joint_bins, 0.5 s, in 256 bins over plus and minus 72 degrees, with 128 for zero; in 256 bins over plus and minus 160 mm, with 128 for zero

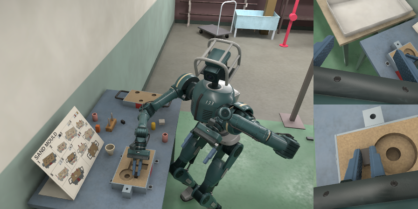R joints 69 8 -63 72 -126 62 11, 624 79 73, 48 49 -73, 71 -71 -1, 15. L joints 135 73 -100 125 -107 81 59, 469 316 325, 81 10 -57, 12 -99 0, 110. Torso joints 334. Base. Camera 1026 833 1067, -48 -68 -56, -82 57 1

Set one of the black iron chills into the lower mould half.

127 128 128 128 128 127 128 17 128 128 128 128 128 128 128 255 128 128 128 128
